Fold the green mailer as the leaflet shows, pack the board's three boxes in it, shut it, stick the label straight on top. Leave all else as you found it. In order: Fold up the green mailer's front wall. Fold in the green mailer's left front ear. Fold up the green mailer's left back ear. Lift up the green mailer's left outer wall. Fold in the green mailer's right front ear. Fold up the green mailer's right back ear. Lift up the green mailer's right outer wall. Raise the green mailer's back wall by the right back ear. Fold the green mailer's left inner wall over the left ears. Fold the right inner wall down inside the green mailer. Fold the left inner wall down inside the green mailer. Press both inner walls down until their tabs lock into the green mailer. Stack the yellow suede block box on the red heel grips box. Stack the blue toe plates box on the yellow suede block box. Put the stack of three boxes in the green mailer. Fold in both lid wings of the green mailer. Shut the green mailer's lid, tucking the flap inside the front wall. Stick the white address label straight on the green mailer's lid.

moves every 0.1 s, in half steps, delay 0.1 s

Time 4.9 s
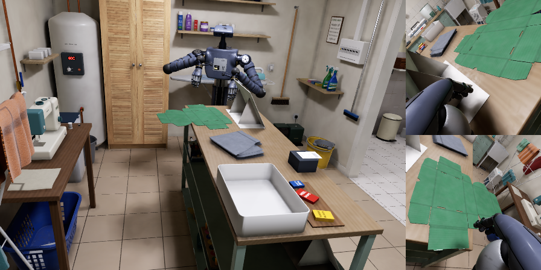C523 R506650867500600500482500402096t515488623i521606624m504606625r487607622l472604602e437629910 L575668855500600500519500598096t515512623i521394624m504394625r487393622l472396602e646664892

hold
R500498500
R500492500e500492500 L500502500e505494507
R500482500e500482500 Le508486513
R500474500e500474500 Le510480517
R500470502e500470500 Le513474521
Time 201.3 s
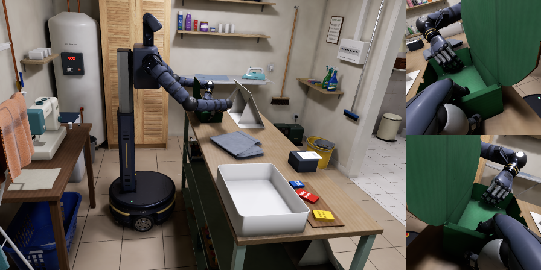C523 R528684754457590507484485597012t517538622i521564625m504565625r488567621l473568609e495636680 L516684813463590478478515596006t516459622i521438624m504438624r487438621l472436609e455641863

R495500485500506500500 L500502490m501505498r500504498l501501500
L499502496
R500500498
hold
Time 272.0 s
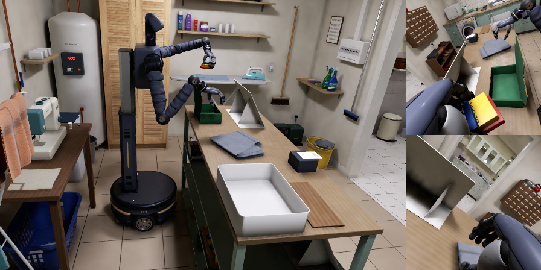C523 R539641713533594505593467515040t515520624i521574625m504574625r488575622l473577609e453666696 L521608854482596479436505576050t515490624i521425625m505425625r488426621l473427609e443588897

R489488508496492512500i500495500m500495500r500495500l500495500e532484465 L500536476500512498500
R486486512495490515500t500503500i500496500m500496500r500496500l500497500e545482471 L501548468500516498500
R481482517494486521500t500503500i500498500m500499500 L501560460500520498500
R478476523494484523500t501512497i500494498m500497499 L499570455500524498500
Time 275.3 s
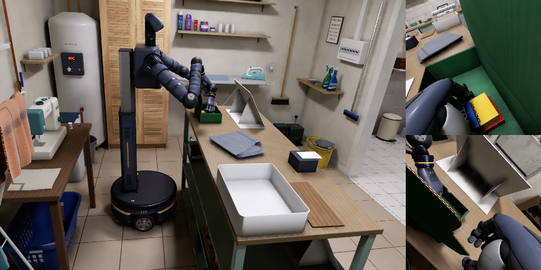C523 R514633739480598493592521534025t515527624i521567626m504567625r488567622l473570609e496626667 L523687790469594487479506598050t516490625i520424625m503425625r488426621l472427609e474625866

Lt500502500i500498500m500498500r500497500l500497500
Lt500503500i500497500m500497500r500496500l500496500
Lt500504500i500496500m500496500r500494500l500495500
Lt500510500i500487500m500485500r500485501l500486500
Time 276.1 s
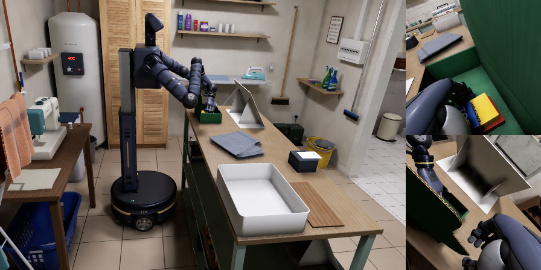C523 R514633739480598493592521534025t515527624i521567626m504567625r488567622l473570609e496626667 L522687790469594487479506598079t515503625i521408626m503409626r488408621l473410609e473625866

Lt500497500r500503501
hold
Lr500502500
Lt500498501r500501500
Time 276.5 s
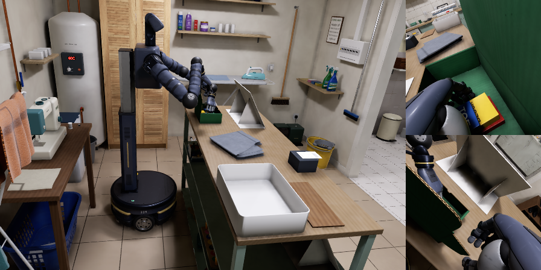C523 R514633739480598493592521534025t515527624i521567626m504567625r488567622l473570609e496626667 L523687791469594487479506598078t515501624i521408626m504408625r487407621l473408608e474625865

hold
L500496500
L500482502t499498500
L500466502t500498500
L500450502
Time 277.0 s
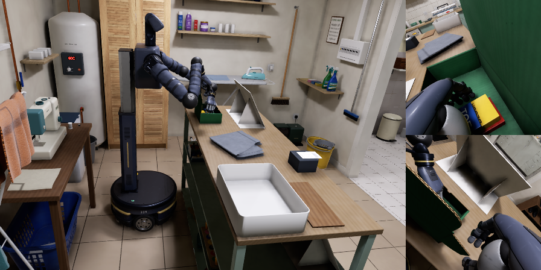C523 R514633739480598493592521534025t515527624i521567626m504567625r488567622l473570609e496626667 L523684791469594487479506598076t515499625i521408626m504408625r487407622l473408608e474624866

L500438502
L500428500e505464517
L498424498e508462515
L498436498500500502500e506470511
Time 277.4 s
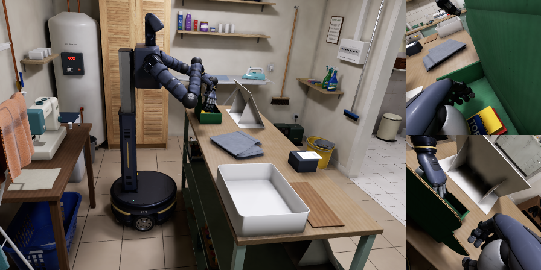C523 R514633739480598493592521534025t515527624i521567626m504567625r488567622l473570609e496626667 L523670791470594487479506598076t515499625i521408626m504408625r487407622l473408608e474618869

L500452498
L502474498
L500492500
hold
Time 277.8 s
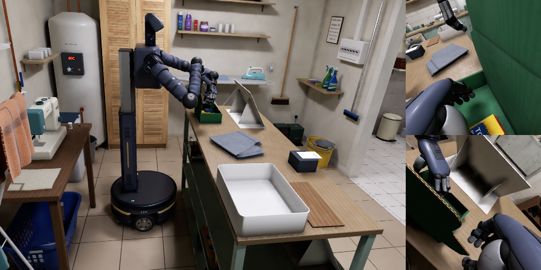C523 R514633739480598493592521534025t515527624i521567626m504567625r488567622l473570609e496626667 L523662791469594487479506598076t515499625i521408626m504408625r487407622l473408608e475613871

hold
L497494518502492498500t500494500i500507500m500509501r500509500l500509501
L494486539507482497500t500490500i500511500m500512501r500512500l500513501
L488474571513472496500t500490500i501511500m500512500r500512500l500512500
L482466594517462495500t500491500i501511500m500512500r500512500l500510500
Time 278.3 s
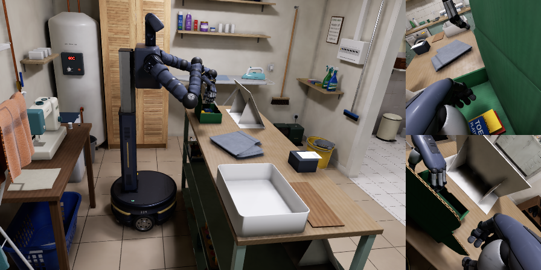C523 R514633738480598493592521534025t515527624i521567626m504567625r488567622l473570609e496626667 L522660796471595488471503596059t515491625i521416626m504418626r487417622l473419609e472612875

L483462607519454493500t500491500i500512500m500513500r500512500l500510500e419446576
L480460608519452493500t500491500i500512500m500508500r500511500l500505500e414444567
L476456595519448493500t500490500i500506500m500506500r500505500l500504500
L473450577521444493500t500498499m500502499r500503500
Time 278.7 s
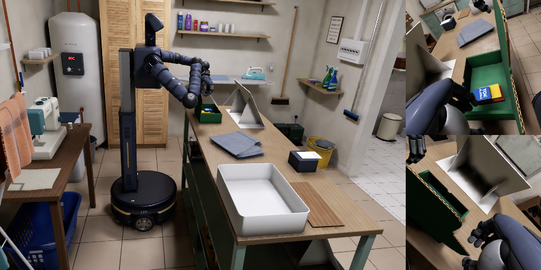C523 R514633739480598493592521534025t515527624i521567626m504567625r488567622l473570609e496626667 L518652819480598493440493579034t515480625i521431626m504431626r487431622l473429609e455601890

L468444549519442495500t500494498i500505499m500504499
L464442524517440497500t500498500i500502500m500501500
L461442504516440499500t500494499i500503499m500501500
L460444487516440501500t500491499i500504499m500502500
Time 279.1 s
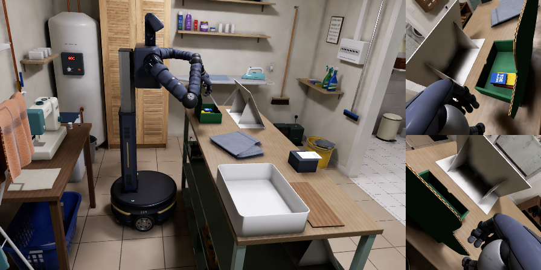C523 R514633739480598493592521534025t515527624i521567626m504567625r488567622l473570609e496626667 L511640829485599499411487545026t515475624i521434625m504434625r487433622l473431609e441593897

L457462463511442506500t500499500i500499500m500499500
L459482439509450510500
L468496438504464511500e580494469
L479504452503478509500e561492474
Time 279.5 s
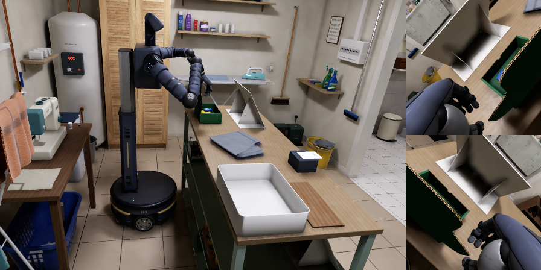C523 R514633739480598493592521534025t515527624i521567626m504567625r488567622l473570609e496626667 L502633820482598501402482506023t515472624i521434625m504433625r487433622l473431609e449590895

L488504474501490504500
L495502491500496502500
hold
hold
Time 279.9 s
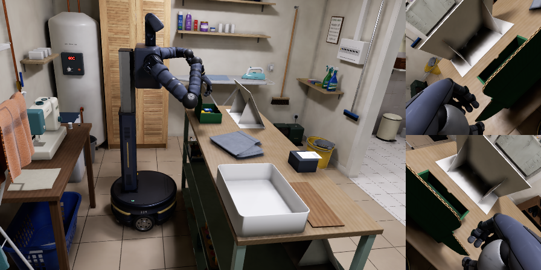C523 R514633739480598493592521534025t515527624i521567626m504567625r488567622l473570609e496626667 L500633815479598500402479498024t515473624i521434625m504433625r487433622l473431609e457589891

R502518500t500503501i500495500m500495500r500496500l500496500e494494487 L502518500t500497500i500503500m500504500r500504500l500504500
R504536501t500504501i500494500r500495500l500495500e488488474 L504534501i500504500m500505500r500505500l500505500
R502542500i500494500m500495500r500495500l500495500e486484471 L502542500t500497500i500505500m500505500r500505500l500505500
R500540500t500505500i500494500m500495500r500495500l500495500e486488471 L502542500t500497500i500505500m500505500r500505500l500505500
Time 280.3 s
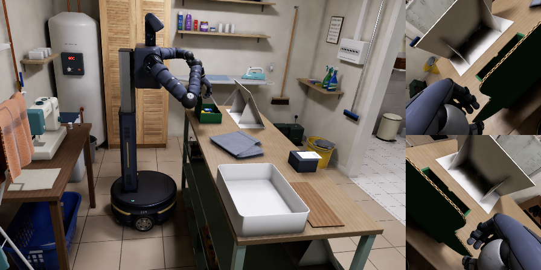C523 R515638739480598493592521534018t516529625i521562626m504562626r488563622l472566609e495625664 L500638816479598500402479498018t515470624i521437625m504437625r487437622l473435609e457591891

R500534500t499506500i500494500m500495500r500495500l500495500e487496482 L500534500t500497500i500505500m500505500r500505500l500505500
R502524500t499506500i500494500m500494500r500495500l500495500e489502490 L500524500t500497500i500505500m500505500r500505500l500506500
R502512500t500506500i500493500m500494500r500495500l500495500 L500512500t500497500i500505500m500505500r500505500l500506500
Rt500506500m500494500r500495500l500495500 Lt500497500i500505500m500505500r500505500l500506500
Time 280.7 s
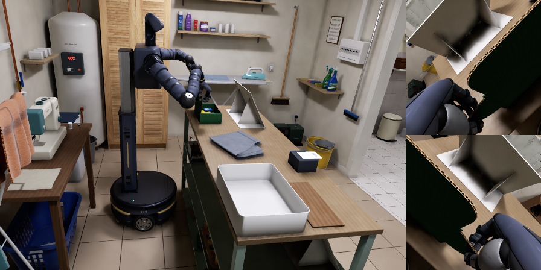C523 R515645739480598493592521534005t515536625i521555626m504556626r488557622l472559609e492624660 L500645816479598500402479499009t515467624i521443625m504443625r487443622l472442610e456594891

R498500500t500502499i500497499m500499499r500492500l500493500 Lt500497500i500505500m500505500r500505500
Rt501513495i499492496m500498498l500493500 Lt499496501m500504500r500504500
Rt503523490i499488494m500496497 Lt499498501i500500499
Rt504530486i499486493m500494497 Lt501491497i499506498m500502499r500505500l500505500
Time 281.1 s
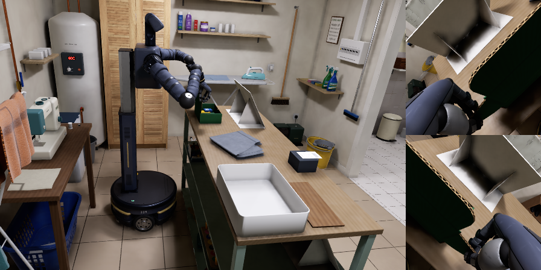C523 R515645739480598493592521534000t515537625i521552626m504552624r488549622l472551609e492624660 L500645816479598500402479499002t515464625i521447626m504449626r487449622l472446609e456594891

Ri498485492m500496498 Lt502481491i499512495m500504497
Ri497482492m501494497r500499500l501499500 Lt503474487i498516493m500507496
Rt503526488 Lt503476489
Lt503476489i500517493m501508496
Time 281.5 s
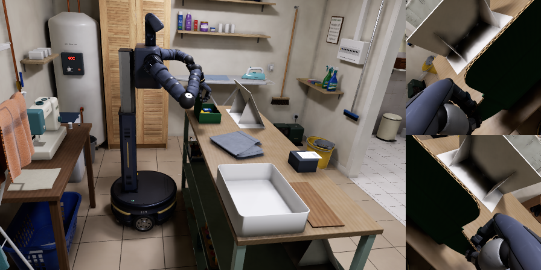C523 R515645739481598493592521534000t515540624i520554626m504552624r488548622l472550609e492624660 L500645816479598500402479499000t515461623i518447625m504449625r487453622l472451610e456594891

hold
R498498500
hold
hold
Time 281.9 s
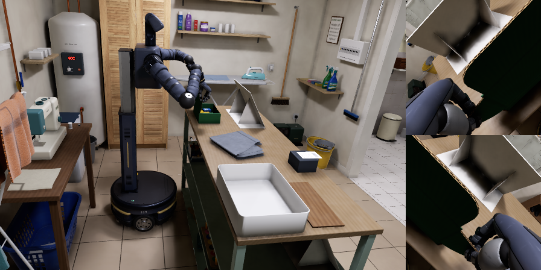C523 R515645739481598493592521534000t516540624i522553626m505552624r488547622l473549609e492624660 L500645816479598500402479499000t515462623i517449625m505450625r487453622l472451610e456594891

hold
R497498504503472492500 L500500502499528494500
R497500506506446487500 L500500502498556486500
R499498504511434484500 L502500500495570481500
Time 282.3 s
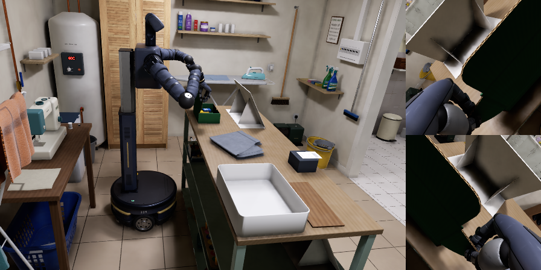C523 R515645739485599492587517547000t516540624i522553626m505551624r488547622l473549609e491624658 L501645816482598502402482512000t515462623i517448625m505450624r487453622l472451610e454594892

R506498503515428484500 L506498499493572481500t502475489i503517492m500505497
R510500504516426486500t500526488 L510500500491572482500
R513500506518428489500 L512500498488572484500
R515500509518430491500i497479491m499498499 L517500497484570485500i502520491m500503498
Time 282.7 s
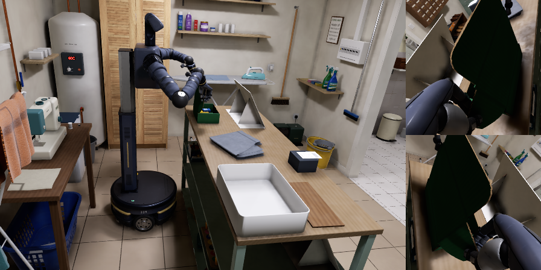C523 R516645740499600498552502585000t518540624i522555627m505549623r488547622l473549609e483620648 L503645816497600502421497561000t516461623i517447626m505452624r487453622l472451610e442594897

R516498511517430493500 L519500497484570487500
R515500517512432498500t498525489m500497499 L521500493489568492500t498477489m500502500
R515500521506434501500 L523500485496566497500t495477489i498520491m500500501e554508482
R513500522500436500500t497523489i497477489 L521500481500564500500t494477489i497519492e565510476
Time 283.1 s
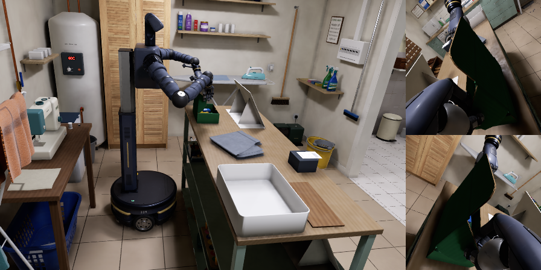C523 R520645744500600509505491600000t518541624i523556627m504549624r488547622l473549609e483620648 L507645814503600492460508591000t521460623i522445627m505454623r487453622l472451610e441595897

R510498526500442500500 L518500479500560500500t494478489i498521491e565510472
R506498527500452500500 L512500476498548500500i500522490
R501500529500462500500 L512500474498536500500
R506500527499474504500 L514502476499526504500
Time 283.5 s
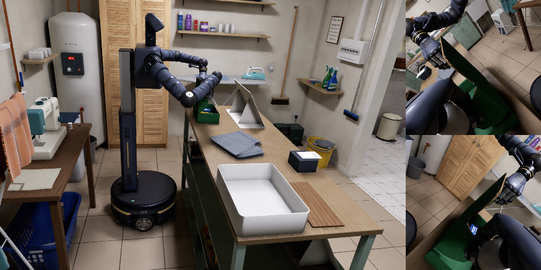C523 R522645749497600508466491594000t517541624i520554626m504550624r488547622l473549609e493622660 L511645809500600491499509600000t518460623i520446626m505452624r487453622l472451610e454597892

R510504524498484510500 L517506481498518510500t495478489i498519491
R523510518497492518500 L526512492497508520500i498518492m500504498
R533518511496498526500t498524489i499480491m500494497 L534518502495502528500i497516493
R541524509495500532500 L541524507495500532500i495514494
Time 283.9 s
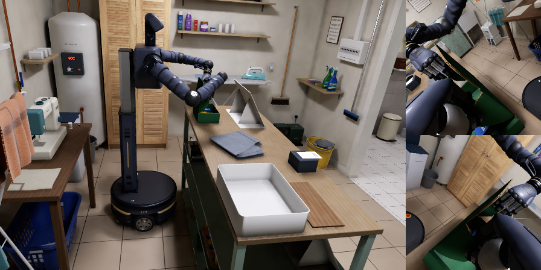C523 R525646754486599506457488589000t516541624i520554626m504551624r488547622l473549609e499623670 L515647806488599489508512599000t517461623i524448626m504450625r487453622l472451610e464600885

R543530507494500536500 L543530509494500534500
R541532507492502537500 L541538509494500536500t497478490i498518492m500506497
R537536506490504535500i496481491m501493496 L537542506496496538500i500520491
R534538506489512533500 L532542505500488536500i499519491
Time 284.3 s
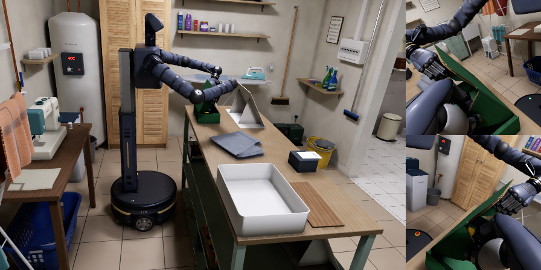C523 R533653755460592502462482591000t516540624i523553626m504551625r488547622l473549609e505624682 L523652808464592484504519598000t516460623i522447626m504449625r487453622l472451610e474605875

R528538505485518530500 L525542506505482533500i497517492e533516457
R521534506480524525500 L519540505511476530500
R515526505479526519500 L515534505516474525500i500518492
R510514502484518510500 L508520501512482514500i502519491
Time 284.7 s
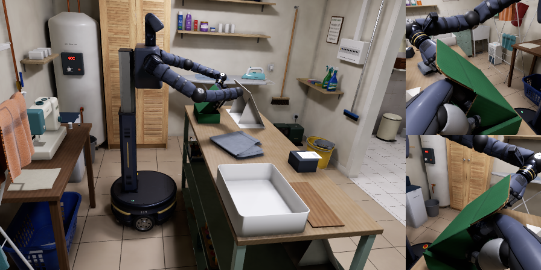C523 R537660756442581498479487597000t515540624i522552626m504553625r488547622l473549609e508624692 L528660809445581481486513598000t514461623i517449625m503449626r487453622l472451610e481609866

Rt500524489i498483492m501490494 L502510500505492505500i501518492m501508496
L498504500i498514494
hold
R500500502 Li499516493
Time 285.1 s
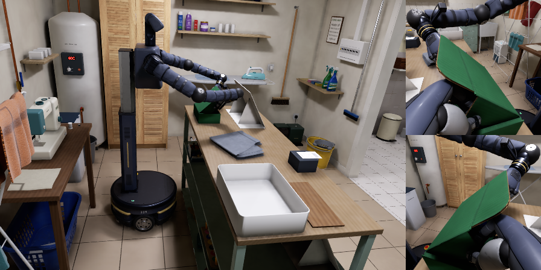C523 R538661756439579498485491598000t512540624i517552625m505553625r488547622l473549609e508624693 L529661809442579480479509597000t514461623i520449625m504448626r487453622l472451610e482610865

Rt502519492i502486494m499493496
Rt501506498i501496499m500497499 Li497514493
Rt500499500i500501500m500501500r500501500l500501500 Li495511495
Rt500498500i500502500m501502500r500503500l500503500 Lt499477490i497513494
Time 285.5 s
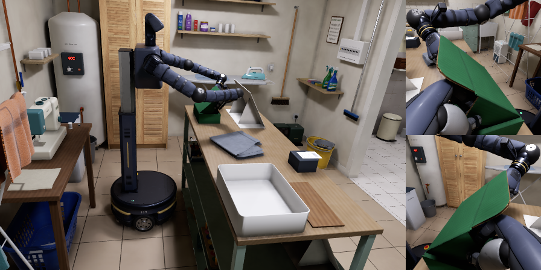C523 R538661756439580498485491598000t512538624i517552625m505553625r488547622l473549609e508624692 L528661809442579480479509597000t514461623i519449625m504448626r487453622l472451610e482610865

Rt501498500i499504500m501504500r500504500l500504500 Li501517492m501509495
Rt501498500i499505500m501505500r500505500l500505500
Rt502490499i500513500m500511500r500515500l500516500
Rt503480499i501517501m499515501r500525501l500519501
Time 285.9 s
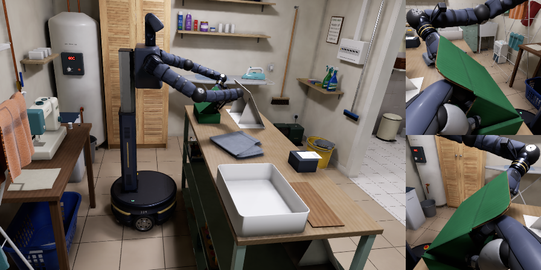C523 R538661756440580498485491598009t512533624i517556625m506558625r488553622l473555609e508624692 L528661809442579480479509597000t513461623i520449625m504448626r487453622l472451610e482610865

Rt504470498i502523501m499524501r500525500l500523501 L500502500
Rt502473500i502524501m499526501r500524500l500525499
Rt500477500i502529499m499527499r500526499l500525495
Rt499483499i502523498m499523499r500524500l501518494 Lt502477490
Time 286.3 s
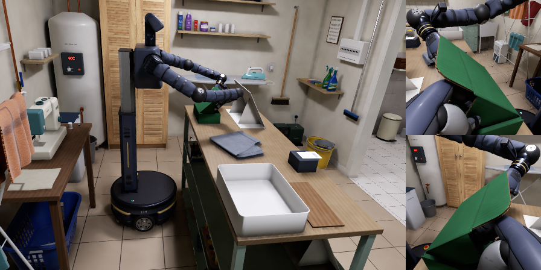C523 R538661756440580498485491598070t516501624i519585627m505587626r487585622l472587610e508624693 L528661809442579480479509597000t514461623i520449625m504448626r487453622l472451610e482610865

Rr500516499l500512495
Rt500495499i501506499m500507500r500508499l499507497
Ri501504500l499505498
hold
